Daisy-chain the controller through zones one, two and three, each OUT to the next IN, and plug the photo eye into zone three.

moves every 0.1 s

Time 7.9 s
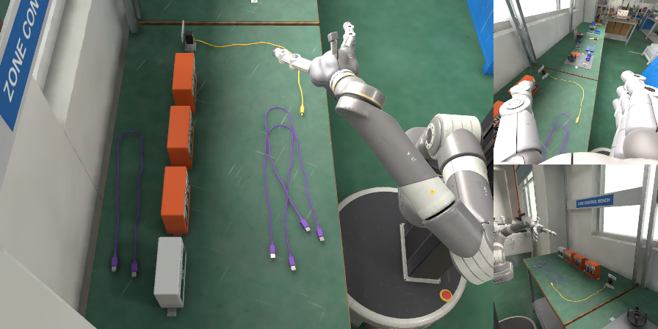C560 R544733471477535591597497526152t500408676i530590678m500590678r470590678e622743339

hold
Ri500503499r500503499
Ri500513494r500513494
Ri500520490r500520490
Ri500528482r500528482
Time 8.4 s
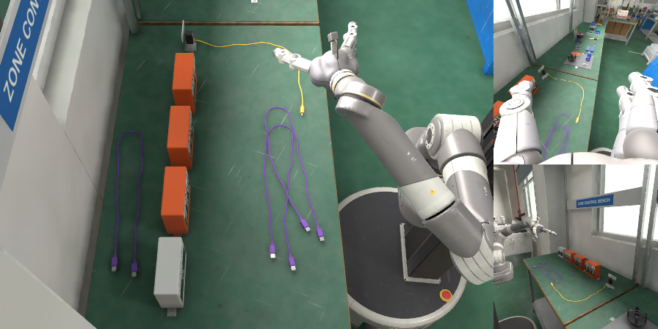C560 R544733471477535591597497526152t500408676i530601673m500590678r470601673e622743339

Ri500522485r500522485
Ri500515489r500515489
Ri500507494r500507494
hold
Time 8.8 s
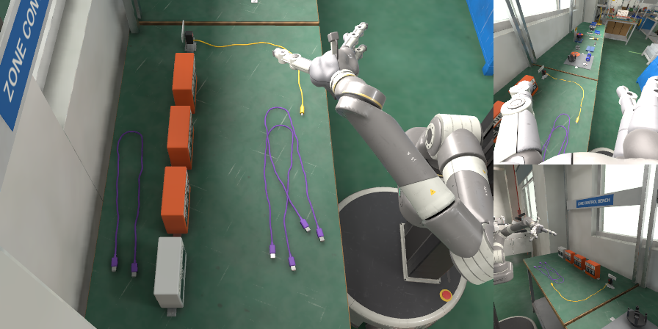C560 R545733471477535591597497526152t500407676i530623659m500590678r470623659e622743339

Rt500501500m500499500
R498500500500499501500t500509500m500491500
R496500500499498503500t500512500m500488500
R491500499498496507500t500511500m500489500
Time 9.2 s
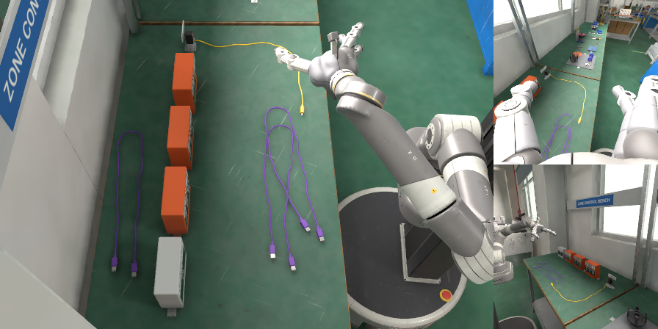C560 R543733470473535590596501528140t500417677i530620661m500580679r470620661e623743339

R485500498497493511500t500509499m500490499
R479502496497491515500t500508499m500489499
R475503495496489521500t500507499m500489499
R474504494496488525500t500506500m500488500
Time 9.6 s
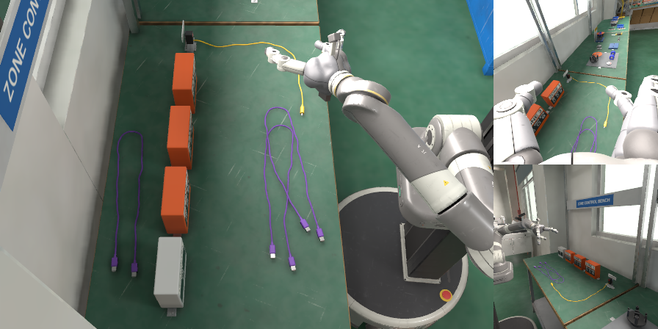C560 R534733469455531584589523539120t500425676i530620661m500568678r470620661e628738340

R475505495496489527500t500507500m500487500
R479506496496492527500t500508500m500487500
R484507498495496527500t500509500m500487500
R489508500495498528500t500509500m500488497
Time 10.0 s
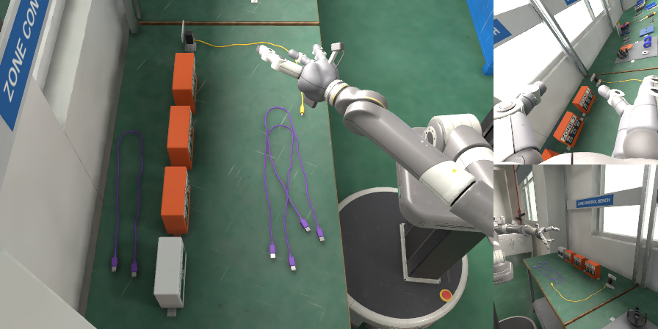C560 R524736467436511576564563545094t500434676i530620661m500551678r470620661e637729343

R494510503495501529500t500509500m500488492e505474515
R498511506493503530500t500509500m500487486e491489507
R502511507492506529500t500510500m500487486e479509496
R506511509492509527500t500510500m500489490e476517491
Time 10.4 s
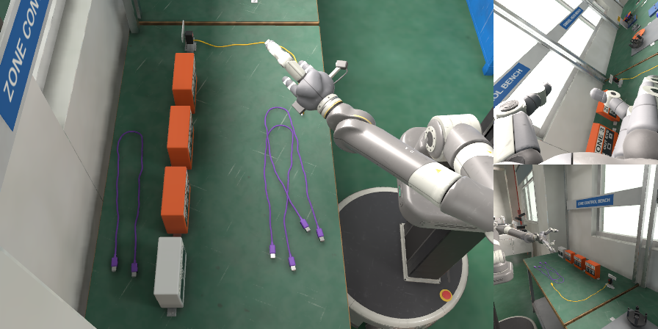C560 R524740470441492580531589533067t500444676i530620661m500534663r470620661e634724346

R509511511491511525500t500510498m500490495e478515493
R511512512489513523500t500512492m500491498e481507498
R514513512487514521500t500512487m500494499e486493506
R516514511485515520500t500512484m500495500
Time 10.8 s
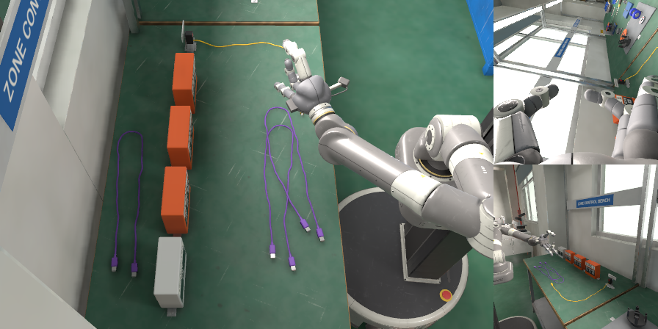C560 R530746475462489592502599512043t500459667i530620661m500525660r470620661e626727346

R518515510484517518500t500512488m500496500
R517515508483518516500t500509493
R516515505481518514500t500507498
R516515501480518513500t500505500
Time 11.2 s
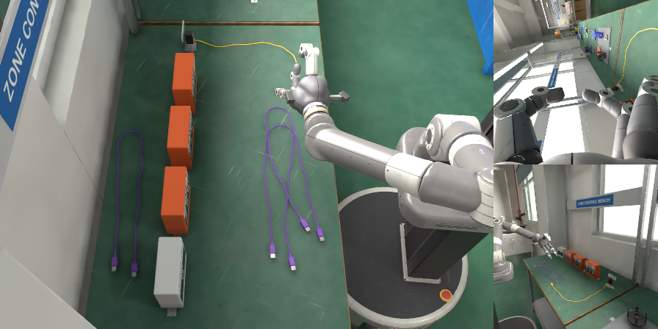C560 R538753478488509599478597488029t500470657i530620661m500522660r470620661e622714355

R516515498479518512500t500506501
R514516494479518511500t500505500m500496499
R512516490478517510500t500501500m500500501
R510516486477516509500t500502499m500496499
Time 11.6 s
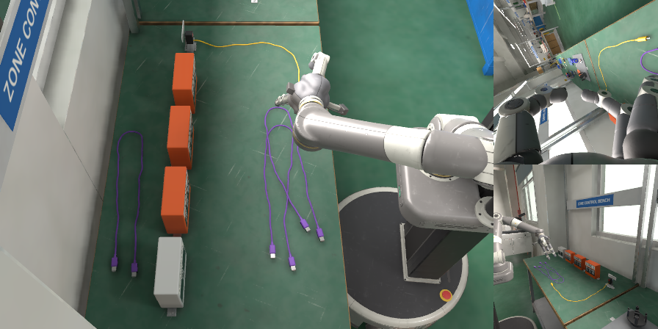C560 R544762473509541591457584467023t500474658i530620661m500520660r470620661e622701368

R508517483477516508500t500502500i500506495m500502500r500506495
R506518480477515506500i500505496m500502500r500505496e496476536
R505518477477514505500e498476540
R504518475478514505500i500502498r500502498e498480537
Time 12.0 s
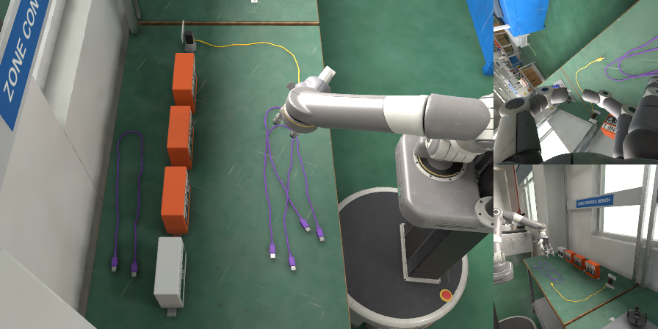C560 R548771463521570568441565452023t500475658i530624657m500521660r470624657e621690383

R502519473478513505500e496485532
R500519470478512504500t500501500e496487529
R499519469478511504500e495490527
R498521469478511504500e495492524
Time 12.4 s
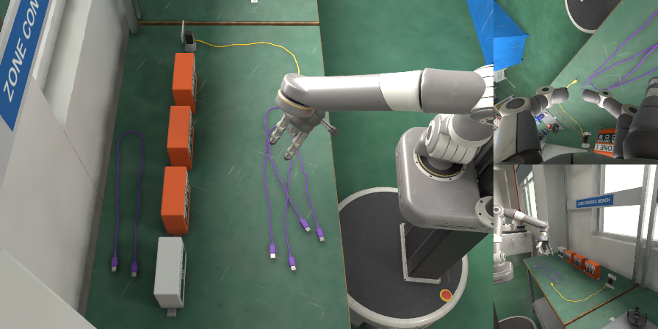C560 R548780448526589537428544446022t500476658i530625657m500522660r470625657e619685395

R497522468478510503500e493494521
R496522467478509503500e492496517
R496523467478509503500e490498513
R495524466479509503500e488500510
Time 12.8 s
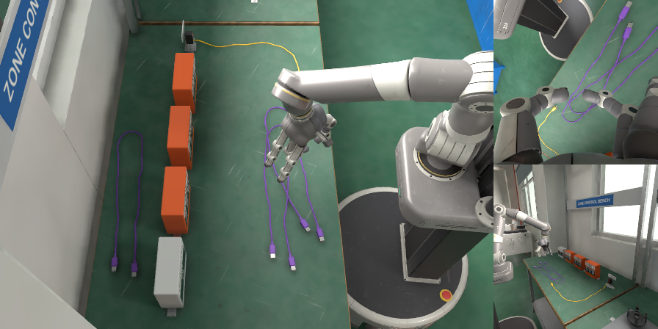C560 R547791431526597502419523446022t500476658i530625657m500522660r470625657e615684402

R494525466479508503500e485502506
R494525466479508502500e482505503
R494527466479508502500e479507501
R494529467479507502500e475509499
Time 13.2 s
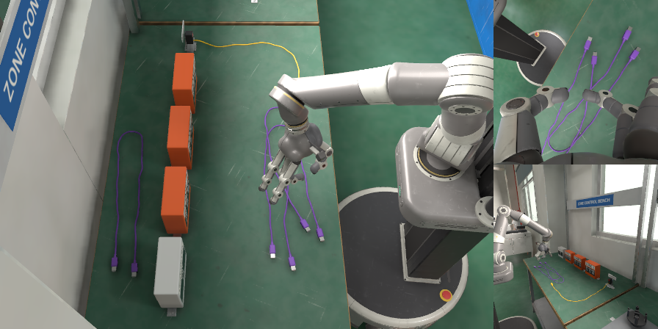C560 R544802414523592469413505451022t500476658i530625657m500522660r470625657e607686402

R493530467479507502500e471512498
R493529469481507501500e469515499
R495525475484505501500e472514500
R497520482487504501500e477512500
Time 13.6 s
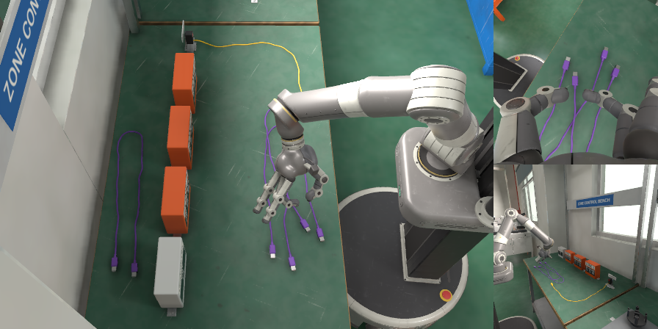C560 R541814401518581444409493459022t500476658i530625657m500522660r470625657e594692401

R499514489492503501500
R500509495496502501500
hold
R500501501499500500500
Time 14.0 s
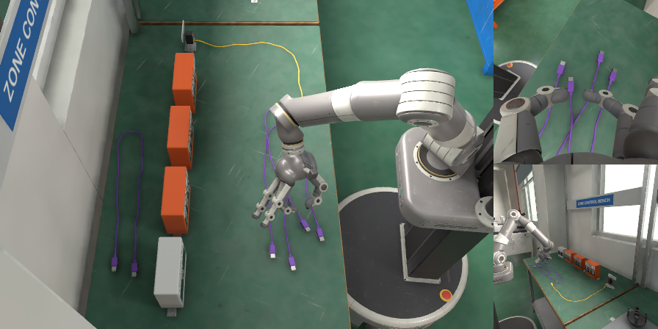C560 R540817398516577439408489462022t500476658i530625657m500522660r470625657e589695401

hold
hold
R502511498
R503521497
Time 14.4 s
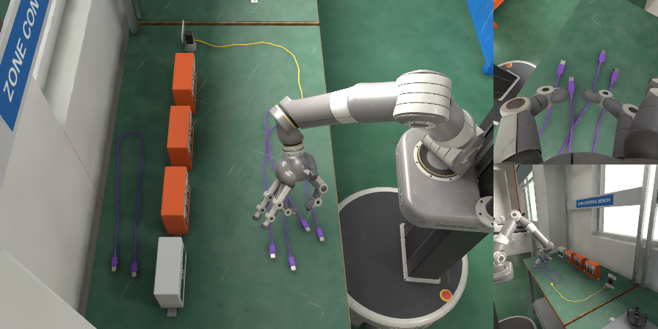C560 R541820397517577438408489462022t500476658i530625657m500522660r470625657e587696401

R503526496501500500500
R503525497e486514489
R502522498
R501517499
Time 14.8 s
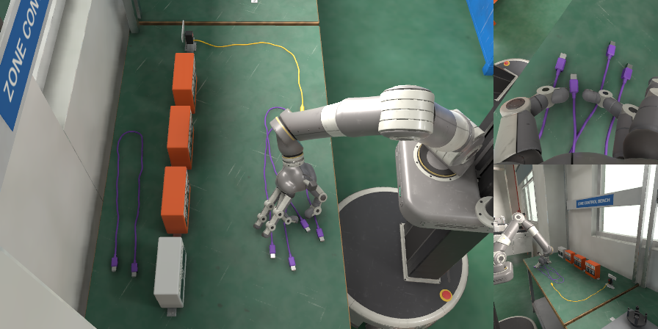C560 R542830396517577439408490462022t500476658i530625657m500522660r470625657e581702397

R500509500
hold
hold
Rt500504500m500496500
Rm500495500
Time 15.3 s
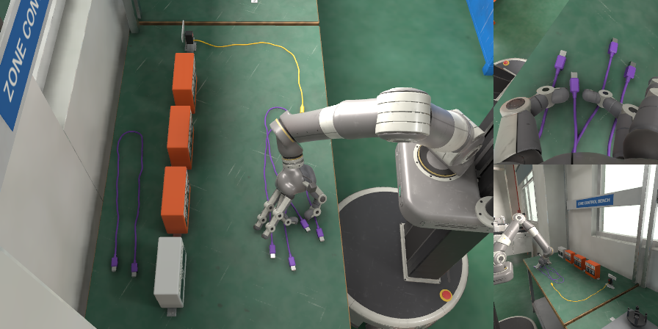C560 R542832396517578439408490462021t500477658i530625657m500521660r470625657e580703397

Rt500504500
Rt500504500m500495500
Rm500495500
Rt500503500m500495500
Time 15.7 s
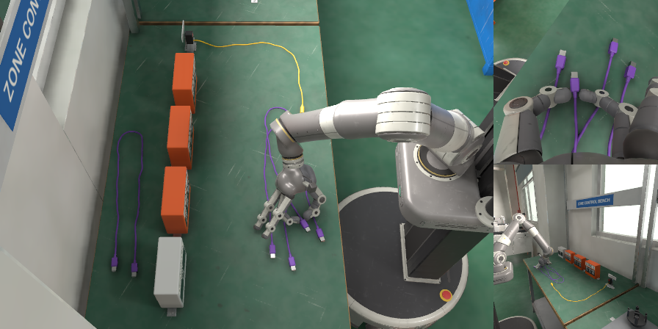C560 R542832396517578439408490462011t500481658i530625657m500515660r470625657e580703397

Rt500499500m500499500
Rt500502499i500498502m500496498r500498502
Rt500504498i500494505m500494497r500494505
Ri500493506m500494497r500493506
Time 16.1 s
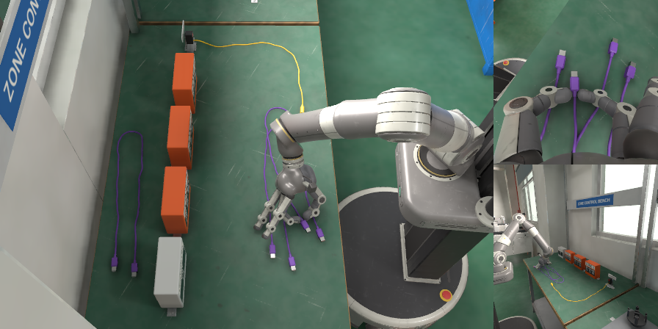C560 R542832396517578439408490462009t500481658i530623659m500513660r470623658e580703397

Rt500505498i500493506m500493497r500493506
Rt500506497i500492506m500492496r500492506
Ri500493506m500491495
R501499501t500507497i500496503m500490495r500493506
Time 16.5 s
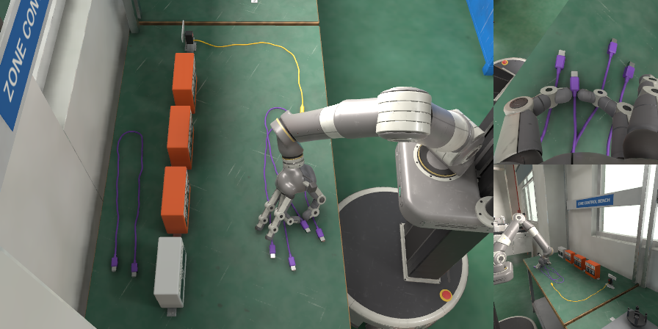C560 R541831396516578439408489462009t500481658i530614666m500513660r470619662e580703397

R499489503i500497502m500489494r500492506
R496477507500501499500t500508496i500500499
R492469515500505499500i500501499m500487493r500498501
R488469522500509499500t500509495i500499501r500498501e513486512
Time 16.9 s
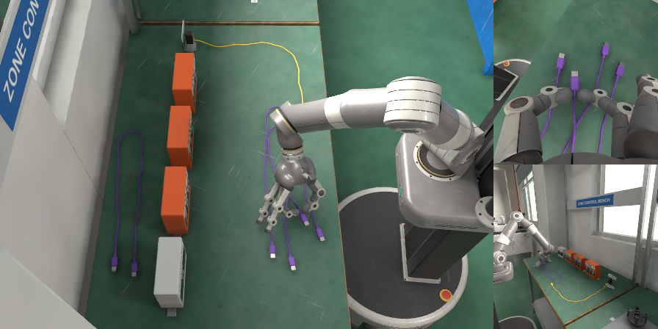C560 R540823400514578439407490465008t500482658i530612667m500513660r470611668e584698401

R485479528500513500500i500496503m500486493r500498501e505493510
R484491530500517500500t500510495i500496502m500485492r500496502e497499509
R484498532500519500500t500510494i500499500e493502509
R484500532500518500500t500511494i500499500m500484491r500497502e491504508
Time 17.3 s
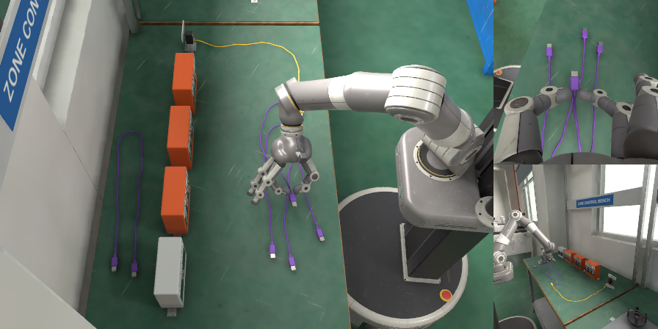C560 R532817413499578437401490489008t500482659i530608669m500513660r470608669e585696405

R484500531500518500500i500498501m500483490e491505507
R484500531500519500500e492504506
R485500531500519500500t500512493i500497502m500482489r500498501e492504505
R485500532500518501500e492505503
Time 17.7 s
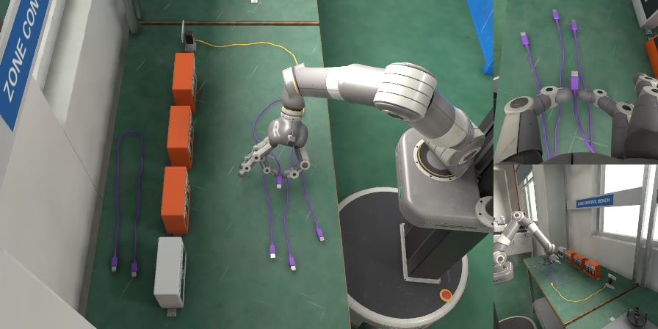C560 R525817427482578439402490517008t500482659i530607670m500513660r470606670e580698408

R484499531500518501500t500513492i500498502m500480488r500498501
R484499531501519500500
R484500531501519500500t500514492i500497501m500479487r500498501
R484500531500518501500t500514491i500499500m500478486r500497502
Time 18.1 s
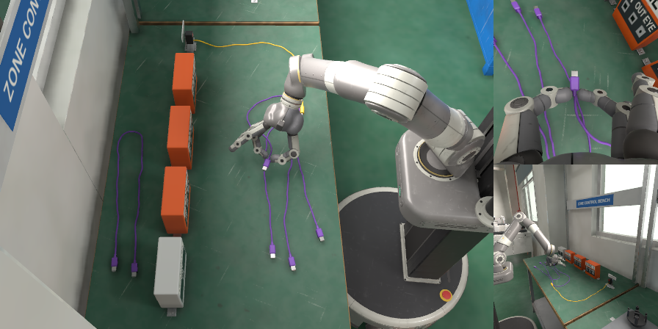C560 R518817439467578446409490541008t500482659i530605672m500513661r470605671e577701409

R484500531500518501500t500515491i500499500r500497502e489510498
R485499531500519500500t500515490i500498501m500477485r500497502
R484499530501519500500
R484499531501519500500t500516490i500496502m500476484r500497501
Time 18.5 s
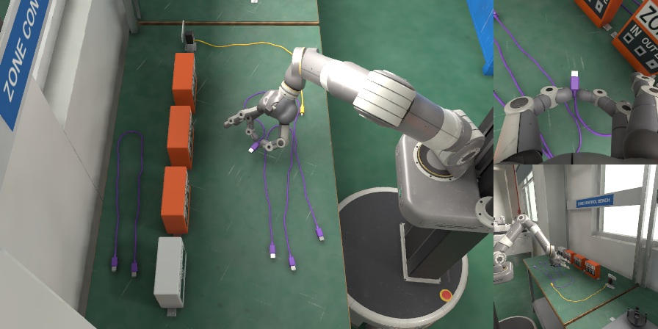C560 R510816455452578459427490567008t500482659i530602673m500513661r470601673e572706408

R484500531500519500500
R484500531500518501500t500517489i500497502m500475483r500497501e488515493
R484500531501518501500i500497501m500474482e487517491
R484499530501519500500
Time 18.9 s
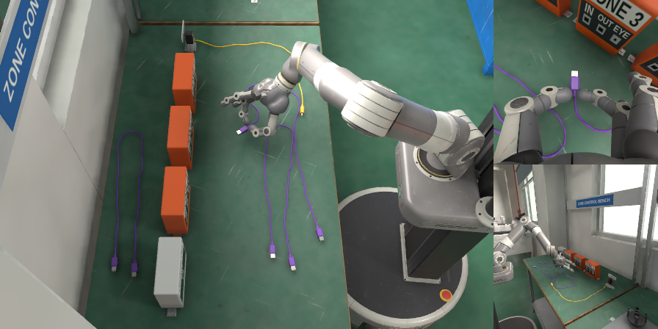C560 R502816470442577474448490585008t500482659i530599675m500513660r470598674e566712406

R484499530501519500500t500518488i500497501m500473481r500498501
R484500530500519501500
R484500530500519501500i500498501r500497501
R484500530501519500500
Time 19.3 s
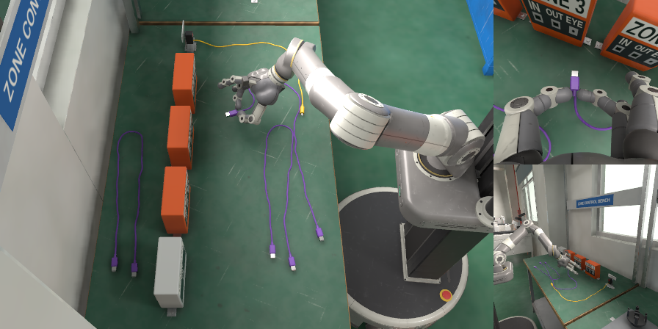C560 R495816484437577491475491596008t500482659i530596675m500513660r470596675e561720404

R483500530501518500500e487525490
R480501528501517501500
R473504523501514501500
R468507516501510500500
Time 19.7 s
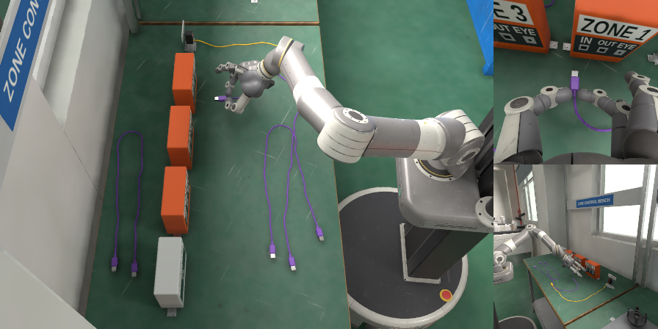C560 R485817497437577507500490600008t500482659i530595676m500513660r470595676e555730402

R469509507501506500500
R474508501
R485504499
R495502499
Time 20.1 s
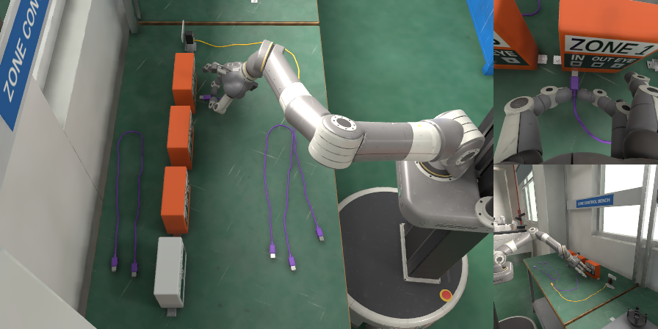C560 R475820499438578511505490599008t500482659i530595676m500513660r470595676e552737403

hold
R500500499
Ri500508496r500507497
Ri500516491r500516491
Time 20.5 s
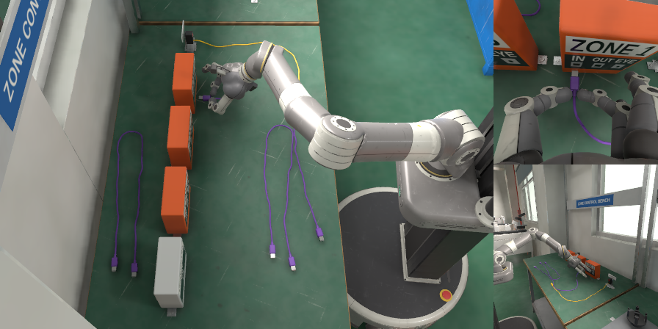C560 R474820498438577511505490599008t500482659i530596675m500513660r470596675e552737403

Ri500516491r500516491
Ri500516490r500516490
Ri500514490r500513491
Ri500512491r500511492
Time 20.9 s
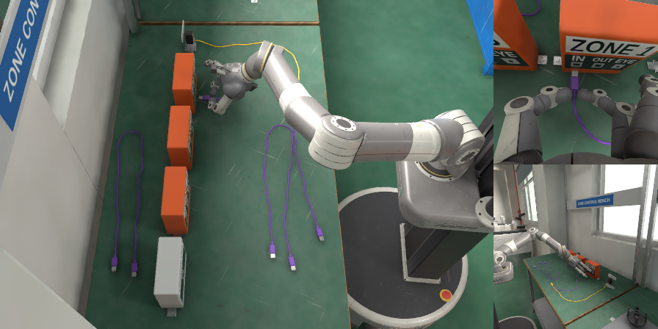C560 R474820498438577511505490599008t500482659i530614665m500513660r470613665e552737403

Ri500509492r500509493
Ri500506495r500506495
hold
hold
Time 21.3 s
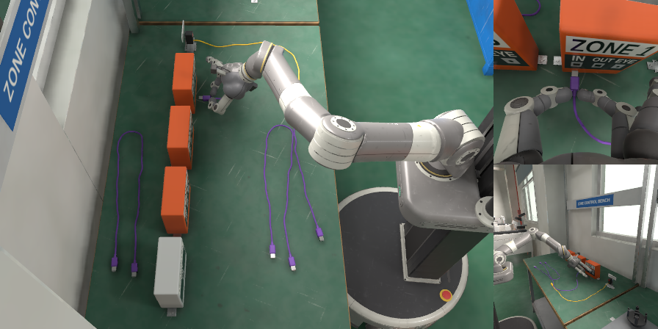C560 R474820498438577511505490599008t500482659i530626656m500513660r470624657e552737403

R498501502498499501500
R496501503496498501500e496501513
R496502504495498501500
R496502503495498502500
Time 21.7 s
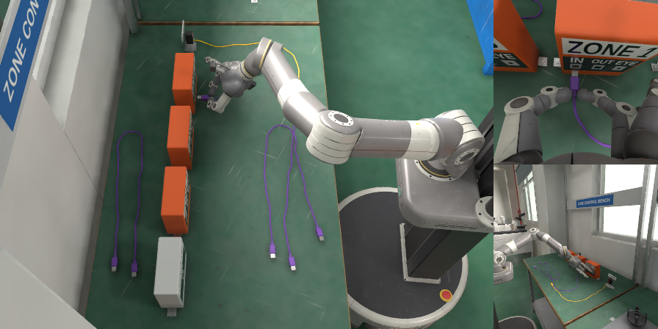C560 R473821499437577506503495600008t500482659i530626655m500513660r470624657e550738407

R495501502
R493500501498499501500
R493500500
R495500500
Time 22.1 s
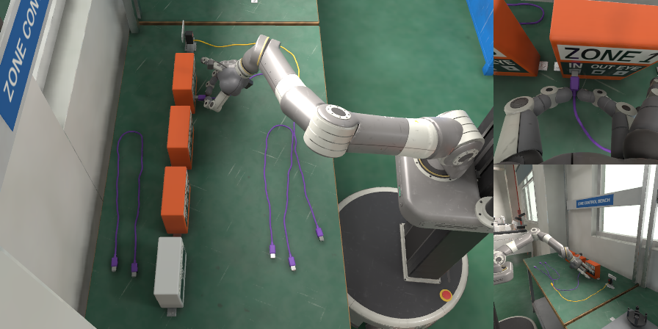C560 R470821500435576502501498600008t500482659i530626655m500513660r470624657e550738411

R497500500
hold
hold
hold
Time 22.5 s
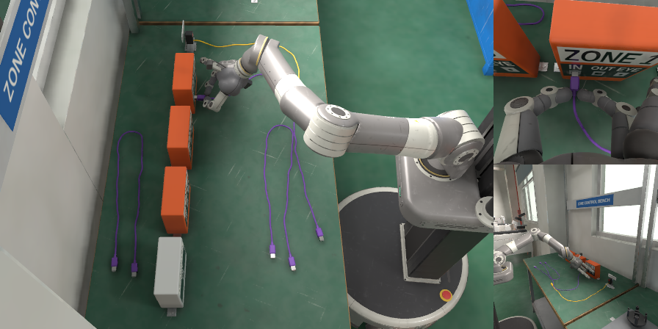C560 R470821500435576502501498600008t500482659i530626655m500513660r470624657e549738411

R495500499r500502499
R491501499
R489502498
R488502497
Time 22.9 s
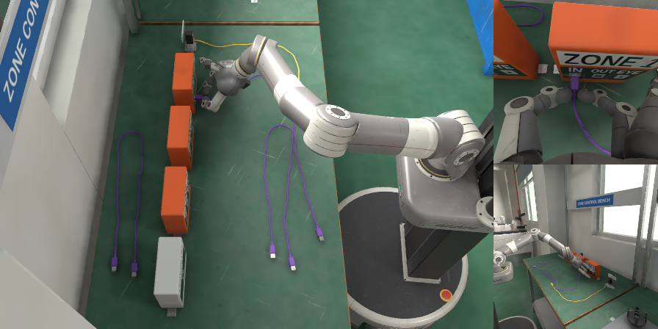C560 R468821500435576503502498600008t500482659i530626655m500513660r470627655e549739411

R485502497
R485503497
hold
hold
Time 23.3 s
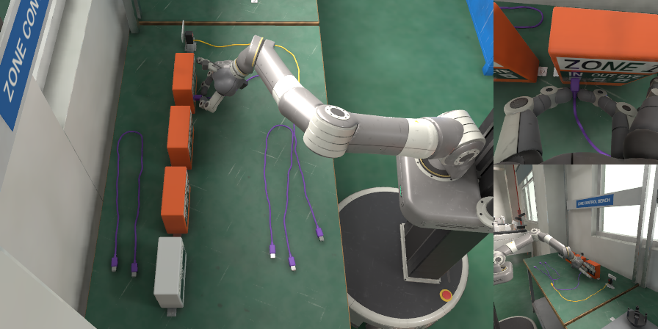C560 R467821500435576503502498600008t500482658i530626655m500513660r470626655e549739411

R493502498
R496501499t500514492
R500500500
R503500500e500501498
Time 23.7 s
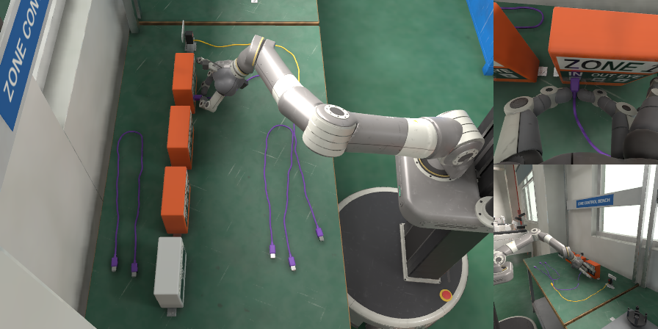C560 R467821500435576502501498600008t500482658i530626655m500513661r470626655e549739411

R503500500
hold
hold
hold
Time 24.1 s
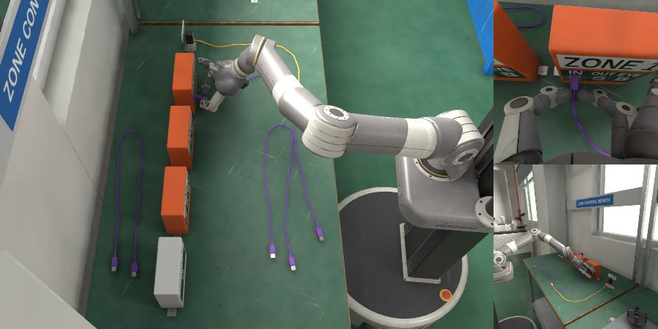C560 R467821500435576502501498600008t500481659i530626655m500512661r470626655e549739411

hold
R501500500
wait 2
Rt500508496m500485492
Rt500500499m500499500
Rt500498500m500501500
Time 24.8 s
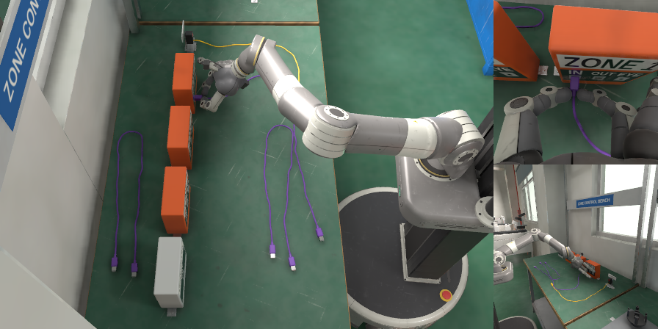C560 R468821500435576502501498600008t500481659i530626655m500512661r470626655e549739411

Rt500497500m500503500
Rt500496500m500505500
Rt500494500m500509500
Rt500497499i500499501r500499501
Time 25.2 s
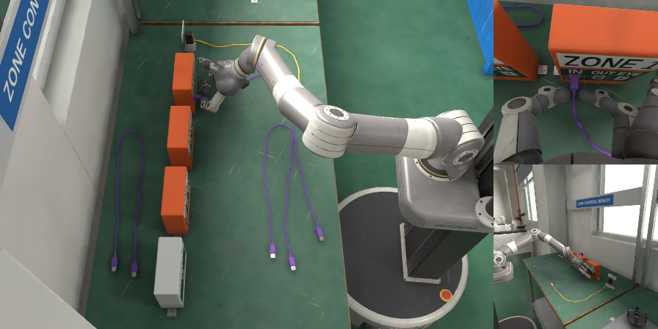C560 R468821500435576502501498600016t500477659i530626655m500517661r470626655e549739411

Rm500505499
hold
Rr500499501
hold
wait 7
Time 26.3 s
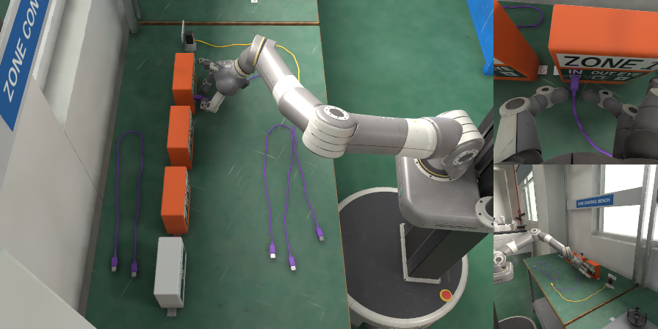C560 R468821500435576502501498600023t500476658i530625656m500522660r470625657e549739411

R506488500
R513476499
R520467494500498500500
R522467487500495500500e516472491
